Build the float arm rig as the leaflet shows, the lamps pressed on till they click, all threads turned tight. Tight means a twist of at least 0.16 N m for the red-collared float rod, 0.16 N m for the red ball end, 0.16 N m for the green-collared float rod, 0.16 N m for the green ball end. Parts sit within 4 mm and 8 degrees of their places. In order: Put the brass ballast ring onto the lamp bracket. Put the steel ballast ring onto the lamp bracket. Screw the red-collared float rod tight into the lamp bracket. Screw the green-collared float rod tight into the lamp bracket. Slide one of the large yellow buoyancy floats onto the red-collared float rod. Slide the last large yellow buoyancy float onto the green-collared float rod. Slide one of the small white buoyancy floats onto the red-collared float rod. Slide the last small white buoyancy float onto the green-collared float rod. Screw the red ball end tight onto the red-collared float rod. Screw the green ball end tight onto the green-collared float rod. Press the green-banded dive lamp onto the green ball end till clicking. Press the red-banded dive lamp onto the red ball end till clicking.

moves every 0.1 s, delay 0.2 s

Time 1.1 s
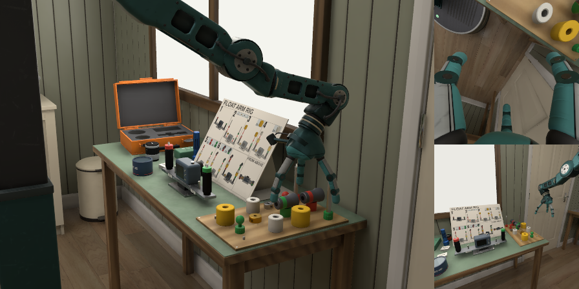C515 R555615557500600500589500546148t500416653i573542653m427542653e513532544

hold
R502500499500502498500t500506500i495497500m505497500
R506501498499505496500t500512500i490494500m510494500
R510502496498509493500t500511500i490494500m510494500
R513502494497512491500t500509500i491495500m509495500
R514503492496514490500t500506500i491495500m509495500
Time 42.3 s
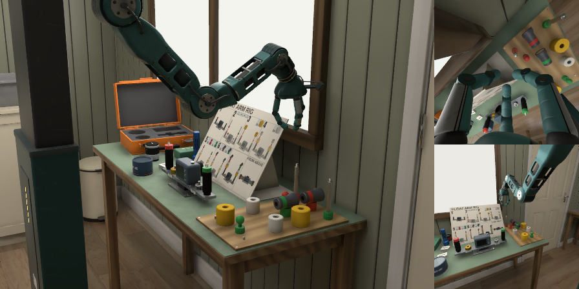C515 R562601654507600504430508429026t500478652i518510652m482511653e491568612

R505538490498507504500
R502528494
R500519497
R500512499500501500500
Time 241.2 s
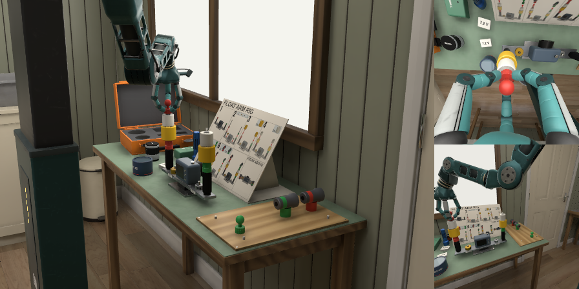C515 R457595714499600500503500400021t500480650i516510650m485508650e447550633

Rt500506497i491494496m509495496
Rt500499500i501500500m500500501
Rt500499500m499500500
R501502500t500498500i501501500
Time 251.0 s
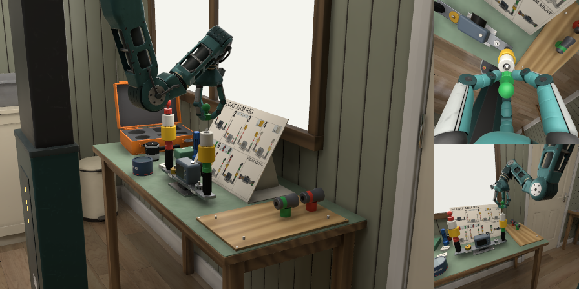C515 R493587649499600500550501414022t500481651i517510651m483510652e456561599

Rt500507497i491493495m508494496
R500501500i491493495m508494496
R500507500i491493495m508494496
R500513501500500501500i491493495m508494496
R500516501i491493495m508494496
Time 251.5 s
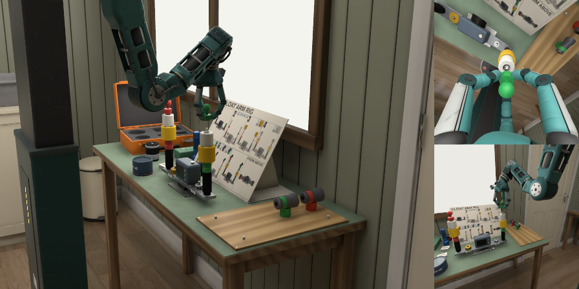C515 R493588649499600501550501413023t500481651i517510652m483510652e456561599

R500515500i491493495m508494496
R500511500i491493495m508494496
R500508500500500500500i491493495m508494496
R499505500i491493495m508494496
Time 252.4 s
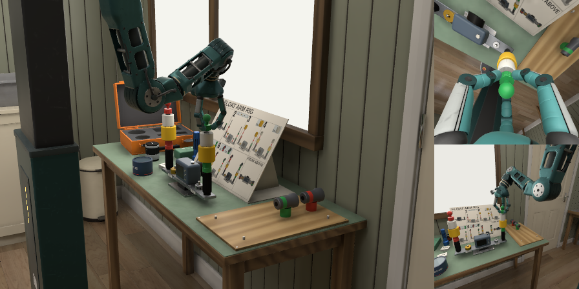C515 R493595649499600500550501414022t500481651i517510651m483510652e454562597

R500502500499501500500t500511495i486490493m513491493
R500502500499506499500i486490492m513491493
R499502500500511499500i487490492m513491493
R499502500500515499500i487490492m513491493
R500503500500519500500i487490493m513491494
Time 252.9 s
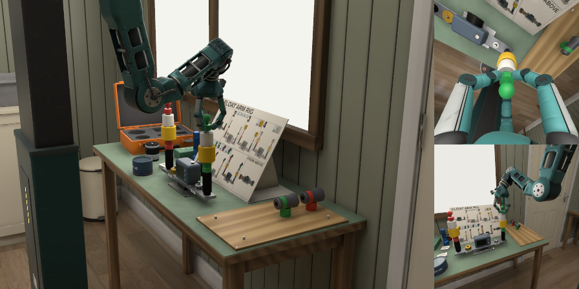C515 R494595649500600500546500411022t500481651i517510651m483510652e452562596

R500503500499530500500i487490493m512491494
R499502500499541500500i487490493m512491494
R499502500500547500500i487490493m513491493
R499502500500547500500i486490492m513491493
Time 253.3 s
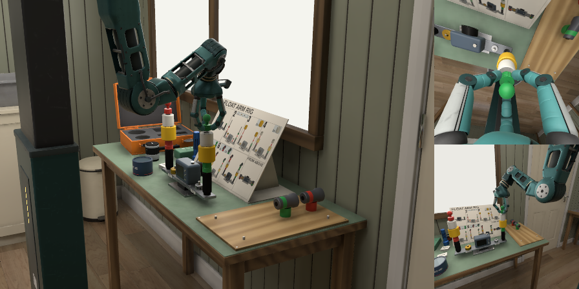C515 R494595649500600500512500401022t500481651i517510651m483510652e447563593

R499502500500536500500i486490492m513491493
R499502500500522500500t500508496i490492494m510493495
R499502500500502500500t500503499i496497499m503498499
R499502500500482500500t500499500i501500500m499500500
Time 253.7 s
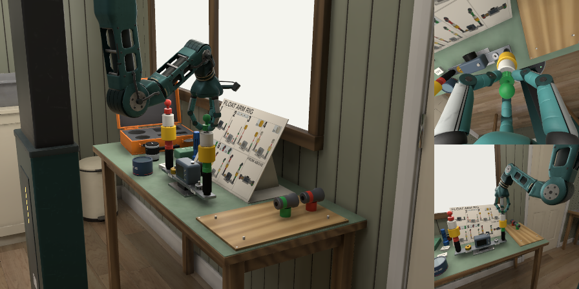C515 R494595649500600500456500410022t500481651i517510651m483510652e443563590

R499502500499463500500t500499500m499501500
R500502500499450500500t500498500i501501500m498501500
R500501500500444500500i501501500
R500500500501446501500t500499501i501501501m501499501
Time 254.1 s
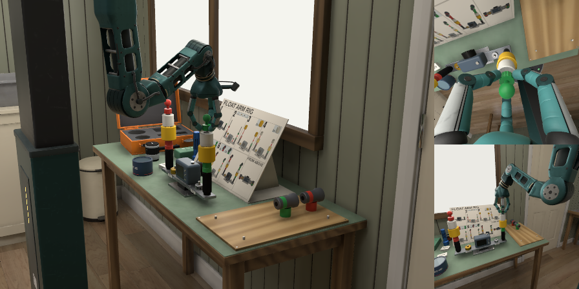C515 R493596649500600499488499401026t500479652i519511652m482510652e446563592

R501499501501456501500t500501500i497499499m502499499
R501499501500471500500t500506498i491495496m509495496
R500500500500494500500t500512495i484491492m514492492
R500500500500516500500t500510496i487492494m513492494
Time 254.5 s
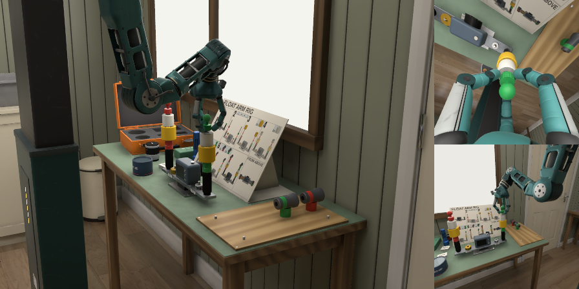C515 R493596649500600500555500417027t500479652i519511652m482511652e454562598

R500500500500537500500t500506498i490494496m510494496
R500500500500550500500
R500500500500556500500t500507497i489494495m511494495
R500500500500555500500t500508496i488493494m512493494
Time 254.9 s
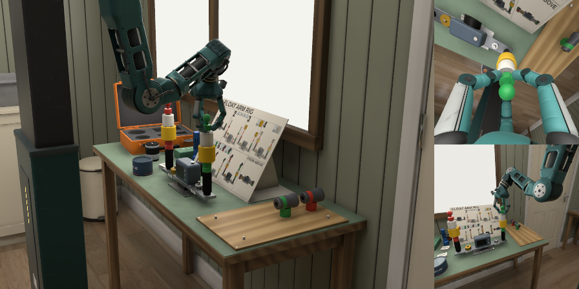C515 R493596649500600499527500404023t500481651i517510652m483510652e449563594

R500500500500544499500t500510496i486492493m514492493
R500500500500529499500t500508496i489494494m511494494
R500499500500506499500t500502499i496498498m504498498
R499499500500484500500t500499500i501500500m499500500
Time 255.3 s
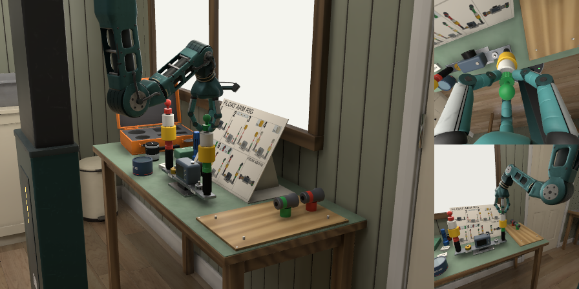C515 R493596649499600500458499409023t500481651i517510652m483510652e443563590

R500500500500463500500t500498500i501501500m499501500
R500500500500450500500t500498500i501501500m498501500
R500500500500444500500i501501500
R501500501500445500500t500498501m501499501
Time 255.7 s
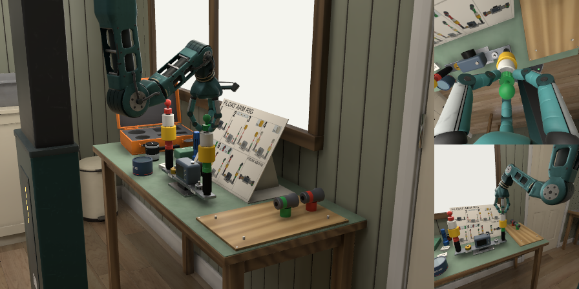C515 R493596649500600499488499401027t500479652i519511652m482510652e446563592

R501500501500455500500t500501500i497498499m502499499
R500500500500471501500t500506498i491495496m508495496
R500499500500495501500t500511495i485492493m514492492
R500499500500517500500t500511495i485491492m515491492
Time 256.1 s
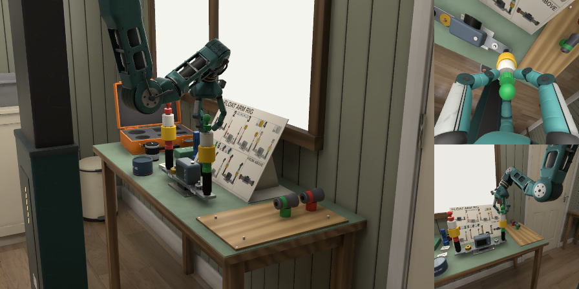C515 R493596649501600500556499417027t500478652i519511652m482511652e454562598

R500499500500537500500t500507497i488493494m512493494
R500499500500550500500
R500499500500555500500t500507497m512493494
R500499500500555499500t500509496i486492493m514492493
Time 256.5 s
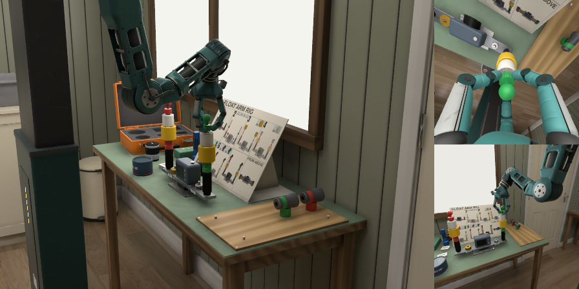C515 R493596649500600499535499406023t500481651i517510651m483510651e451562595

R500499500501544499500
R500499500501529499500t500507497i490494495m510494495
R500499500500506500500t500502499i496498498m504498498
R500499500500484500500t500499500i501500500m499500500
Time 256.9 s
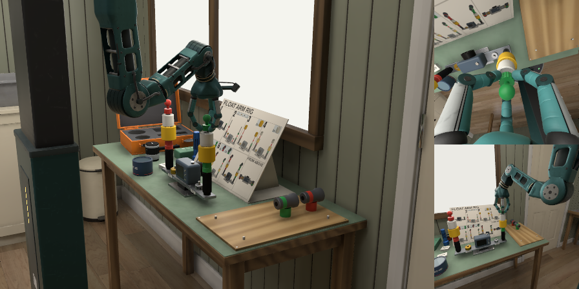C515 R493596649500600500458500409023t500481651i517510651m483510651e443563590

R500499500500464500500t500498500i501501500m499501500
R500500500500450500500
R500500500500444500500
R500500500500445500500t500499501
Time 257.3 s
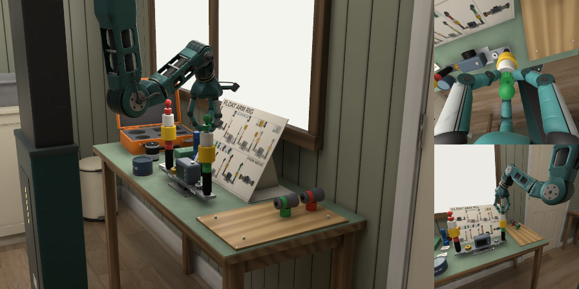C515 R493596649500600500487500401027t500479651i519511652m482511651e446563592

R500500501500455500500t500504499i493496497m507496497
R500500501500471501500t500509497i487493494m513493494
R500500500500494501500t500510496i485491493m514492493
R500499500500516500500m514492493
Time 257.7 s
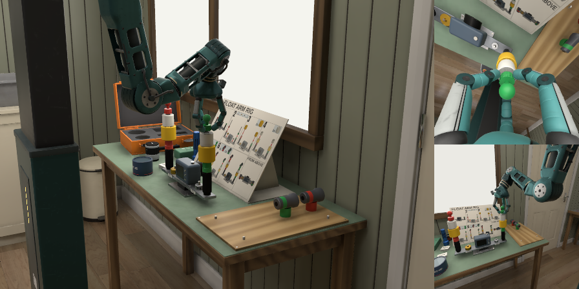C515 R493596649500600500555500417025t500480651i518511651m483510651e454562598

R500499500500537500500t500506498i489494495m511494495
R500500500500551500500
R500500500500556500500t500507497i488493494m512493494
R500500500500555499500t500508496i486492493m514492493
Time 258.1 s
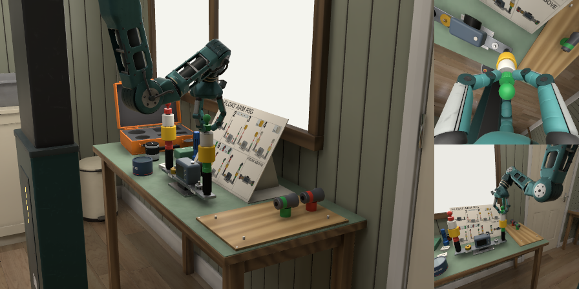C515 R493596649500600500527500404023t500480651i518510651m483510651e449563594

R500500500500544499500
R500499500500530500500
R500499500500516500500
hold
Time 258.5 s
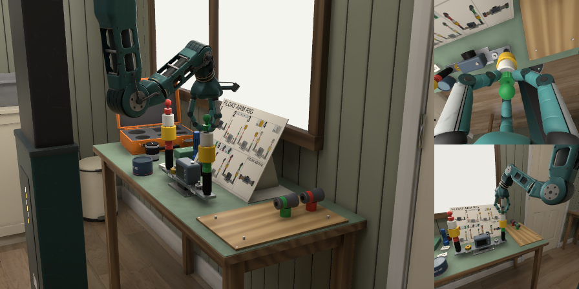C515 R493596649500600500458500409023t500481651i517510651m483510651e443563590

hold
R500499500500490500500t500506497i490494495m510494495
R500500500500478500500t500502499i496498498m504498498
R500500500500462500500t500499500i501500500m499500500
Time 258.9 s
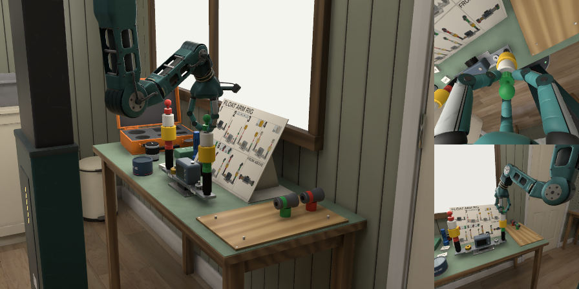C515 R493596649500600500451500413023t500481651i517510651m483510651e443563590

R500499500500450500500t500499500i501501500m499501500
R500500500500444501500t500499500m499501500
R501500500500445501500t500499501m500500501
R501500501501456500500t500504499i493496497m507496497
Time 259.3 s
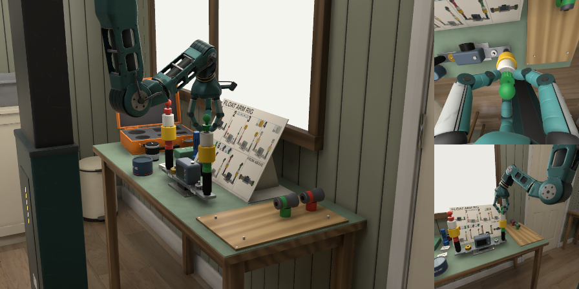C515 R493596649500600499508499400026t500479651i519511651m482510651e449563594

R500500501501471500500t500509497i487492494m513492494
R500499500500494500500t500511495i486492493m515491492
R500499500499516500500t500509496
R500500500499537500500t500505498i492495497m509495496
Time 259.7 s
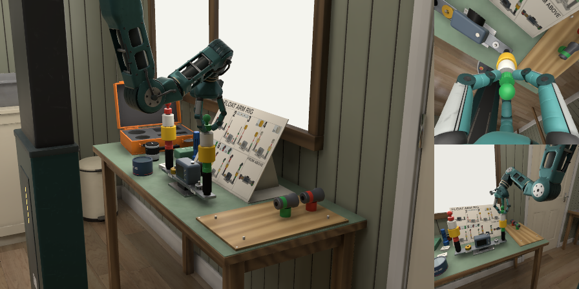C515 R493596649500600500559500420023t500481651i517510651m483510651e454562598

R500500500500551500500
R500499500501556500500i491495496m510494495
R500499500501554499500t500507497i489494495m512493494
R500500500500544499500t500508496i487493493m513493493
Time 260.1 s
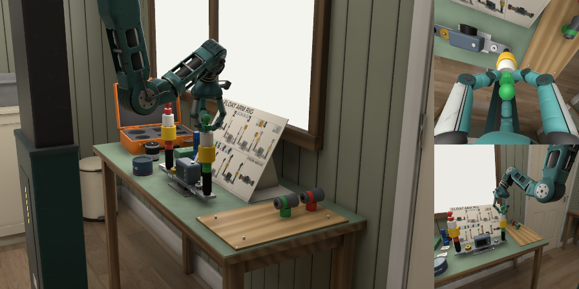C515 R493596649499600499506499400023t500481651i517510651m483510651e446563592

R500500500500529500500t500507497i490494495m511494495
R500499500500506500500t500502499i497498498m504498498
R499499500500484500500t500499500i501500500m499500500
R499500500500464500500t500498500i501501500m499501500
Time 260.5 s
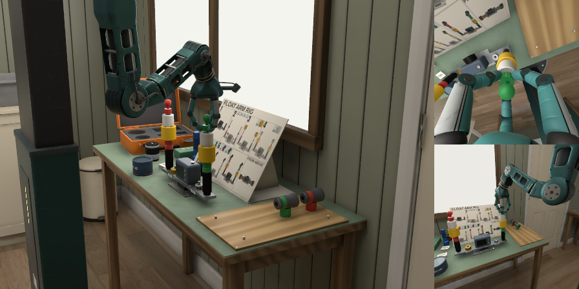C515 R493596649500600500453500411023t500481651i517510651m483510651e443563590

R500500500500450500500t500498500i501501500m498501500
R500500500500443500500
R501500501500445500500t500498501i502501501m501500501
R501500501500456501500t500500501i499499500m502499500
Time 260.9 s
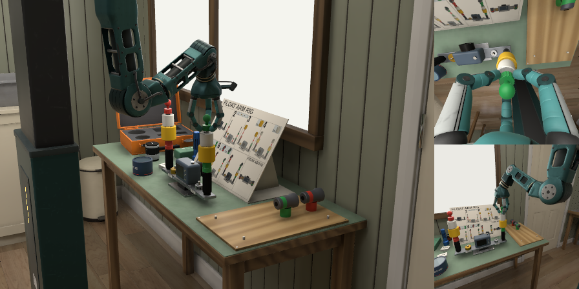C515 R493596649500600499508499400027t500478651i519511651m482511652e449563594

R500499501500471501500t500505498i492495497m508495496
R500499500500494500500t500511495i486492493m514492492
R500500500500516500500t500511495i486492493m515491492
R500499500500537500500t500508497
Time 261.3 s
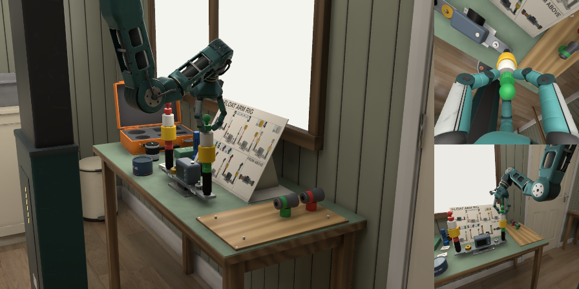C515 R493596649500600499559499419024t500480651i518510651m483510651e454562598

R500499500500550500500
R500499500500556500500
R500499500500555499500
R500499500501544499500
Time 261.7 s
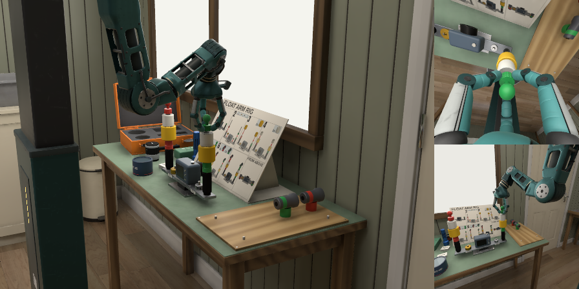C515 R493596649499600499507499400022t500481650i517510651m483510651e447563593

R500499500501529499500t500506498i490495496m510494495
R500499500500506500500t500502499i497498498m504498498
R499499500500484500500t500499500i501500500m499500500
R500500500500464500500t500499500m499501500
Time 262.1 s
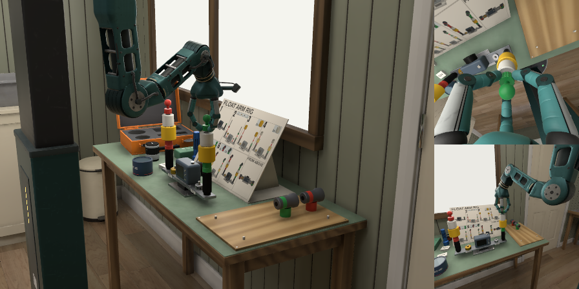C515 R493596649500600500454500411023t500481651i517510651m483510651e443563590

R500500500500450500500t500499500i501500500
R500500500500444500500
R500500500500445500500t500499501
R501500500500456501500t500504499i493496497m507496497
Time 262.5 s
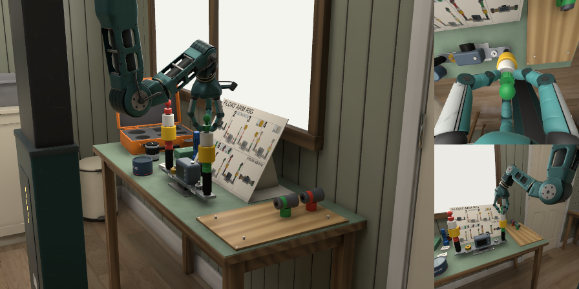C515 R493596649500600499498500400027t500479651i519511651m482511652e446563592

R501499500500470501500t500509496i487493494m513493494
R500499501500494500500t500511495i486492493m515492492
R500499501500516500500m514492493
R500499500500537500500t500509496
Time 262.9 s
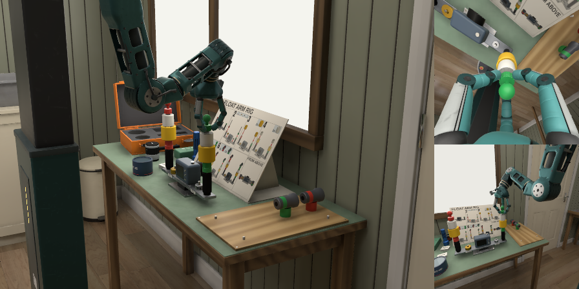C515 R493596649500600500560500420023t500480651i517510651m483510651e454562598

R500499500500550500500
R499499500500556500500
R500499500500555499500
R500499500500544499500
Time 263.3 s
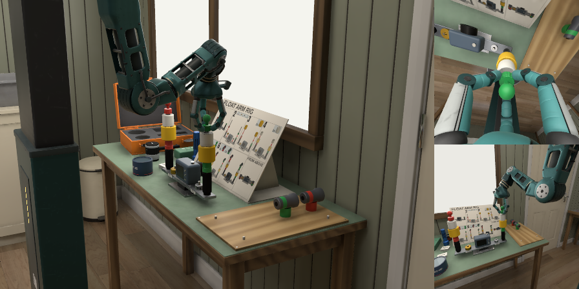C515 R493596649499600499507499400022t500481651i517510651m483510651e446563592

R500499500501529499500t500506497i490495496m510494495
R500499500501506500500t500502499i497498498m504498498
R500499500500484500500t500499500i501500500m499500500
R500500500499464500500t500499500
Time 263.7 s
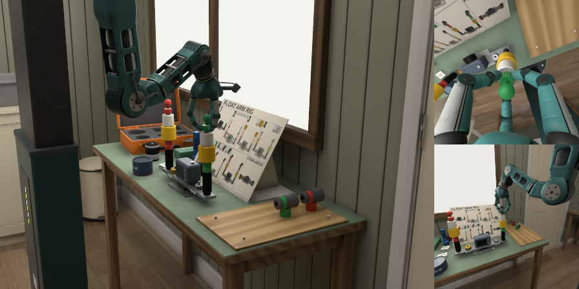C515 R493596649500600500454500411023t500480651i517510651m483510651e443563590

R500500500500450500500t500499500i501500500m499500500
R500500500500444500500
R500500500500445500500t500499500
R500500501500456500500t500504499i494496498m507496497
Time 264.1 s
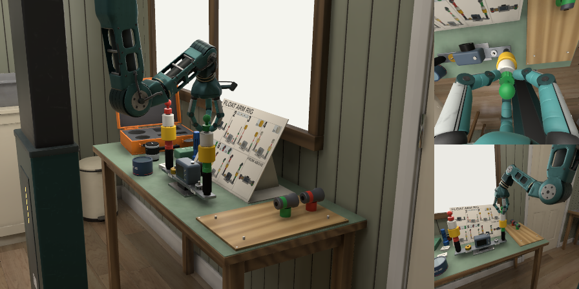C515 R493596649500600500508500400027t500479651i519511651m482511651e449563594

R501499501500471501500t500509497i488493495m513493494
R501499500500494501500
R500500500500516500500t500508497i487493494m513492494
R500500500500537500500m514492493
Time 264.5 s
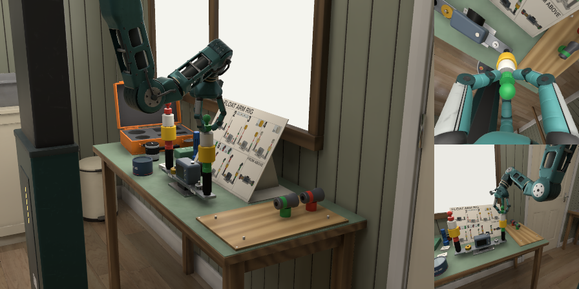C515 R493596649500600500559500419023t500481651i518510651m483510651e454562598

R500500500500550500500
R500500500500556500500t500508496i487493493
R500499500500555499500
R500499500500544499500
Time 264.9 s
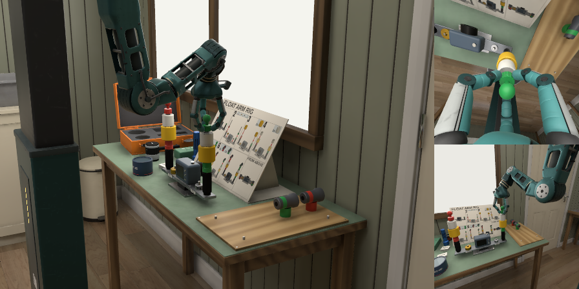C515 R493596649499600499506499400023t500481651i518510651m483510651e446563592

R500499500501530499500
R500499500501516500500
R500499500500506500500
hold
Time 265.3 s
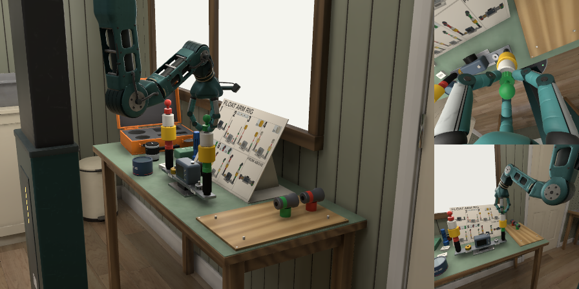C515 R493596649500600500452500413023t500481651i518510651m483510651e442563590

hold
R500499500500489500500t500506497i490494495m510494495
R500499500500477500500t500502499i496498498m504498498
R500500500500462500500t500499500i501500500m499500500
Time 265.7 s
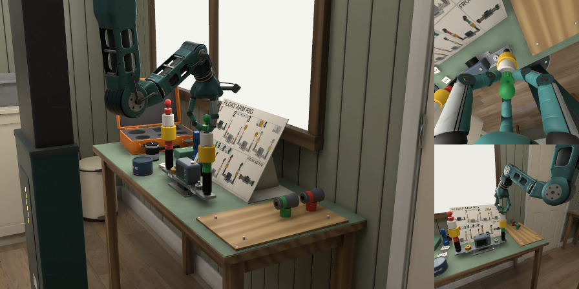C515 R493596649500600500451500413023t500481651i518510651m483510651e443563590

R500500500500450500500t500499500i501501500m499501500
R500500500500444500500t500499500m499501500
R501500500500445500500t500498501m501500500
R501499500500456501500t500504499i493496497m507496497
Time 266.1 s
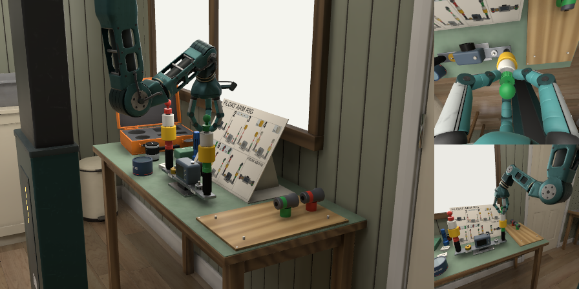C515 R493596649500600500509500400026t500479651i519511651m482510651e448563594

R500499500500471501500t500509497i487493495m513492494
R500500500500495500500t500510496i486492494m515492493
R500500501500517500500t500507497i489494495m512493494
R500500500500536500500
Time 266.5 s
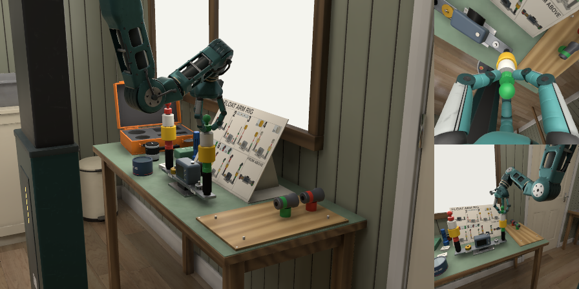C515 R493596649500600500559500419023t500481651i517510651m483510651e454562597

R500500500500550500500
R500500500500556500500t500507497i489494495
R500499500500555500500t500509496i487493494m514492493
R500499500500544499500
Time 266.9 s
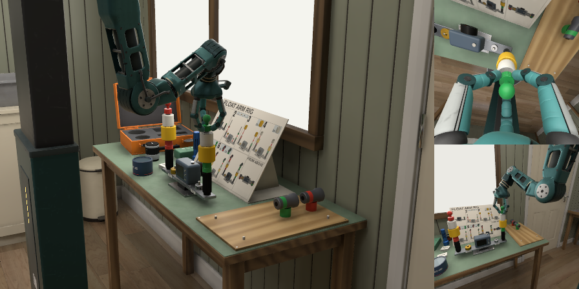C515 R493596649499600499506499400022t500481651i517510651m484509651e446563592

R500499501500529499500t500506497i490495495m510494495
R500499500500506500500t500502499i497498498m503498498
R500500500500484500500t500499500i501500500m499500500
R500500500500463500500t500499500m499501500
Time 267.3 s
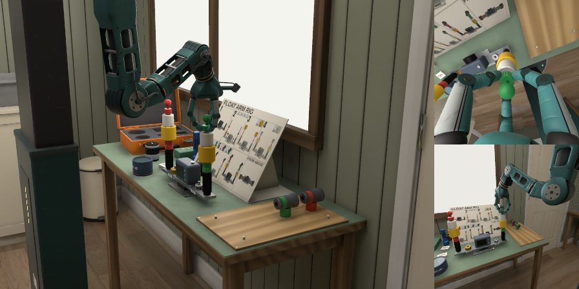C515 R493596649500600499453499411023t500481651i517510651m484509651e443563590

R500500500500450500500t500498500i501501500m499501500
R500500500500444500500
R500500500500445501500t500499501m501500500
R501500501500455501500t500504499i493496498m507496497
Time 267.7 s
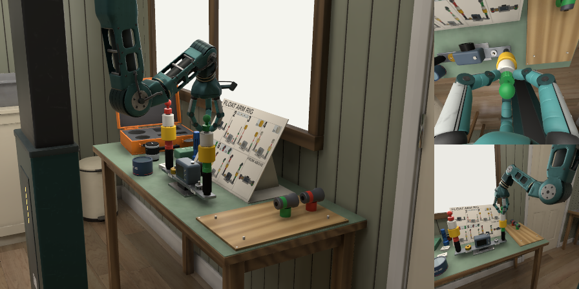C515 R493596649500600499508499400027t500478651i519511651m482511651e449563594

R501500501501471501500t500510497i487493495m513493494
R500499500500495500500t500511495i486492493m515492492
R500499500500517500500t500509496
R500499500500537500500m514492493
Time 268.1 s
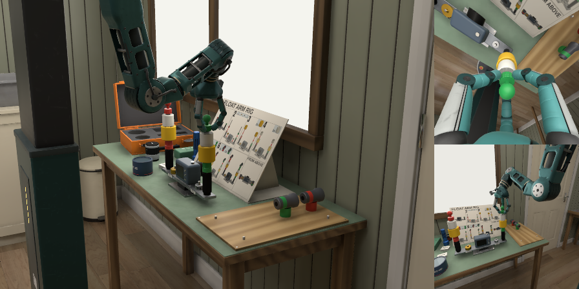C515 R493596649500600500559500419023t500481651i517510651m483510651e454562598

R500499500500550500500
R500499500500556499500
R500499500500555499500
R500499500501544500500
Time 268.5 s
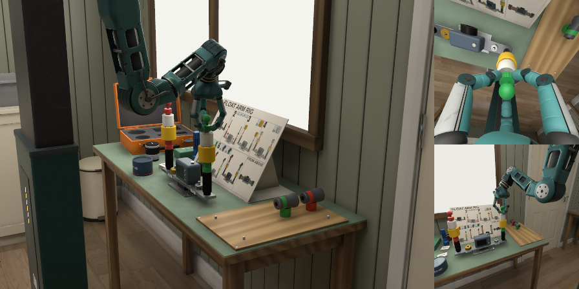C515 R493596649499600499506499400022t500481651i517510651m483510651e446563592

R500499500501529500500t500506497i490495495m510494495
R500499500500506499500t500502499i497498498m504498498
R499499500500484499500t500499500i501500500m499500500
R500499500500463500500t500499500
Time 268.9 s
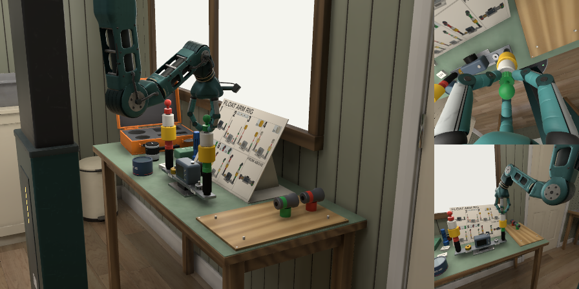C515 R493596649500600500453500412023t500481651i517510651m483510651e443563590

R500500500499450501500t500498500i501501500m499501500
R500500500500444500500t500499500
R500500500500445500500t500499501m501500500
R501500501500456500500t500504499i493496498m507496497
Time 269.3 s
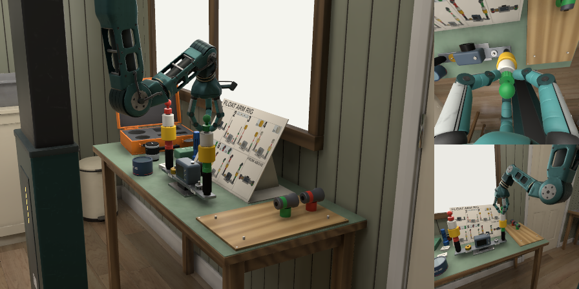C515 R493596649500600499508499400027t500478651i519511651m482511651e449563594

R501500501500470501500t500510497i487493495m513493494
R500500500500494501500t500511495i486492493m515491492
R500500500500516500500t500509496
R500500500500537500500m514492493
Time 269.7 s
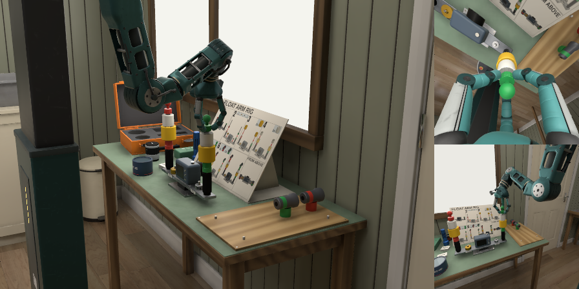C515 R493596649500600500559500420023t500481651i518510651m483510651e454562598

R500499500500551500500
R500499500500556500500
R500500500500555499500
R500499500500544499500
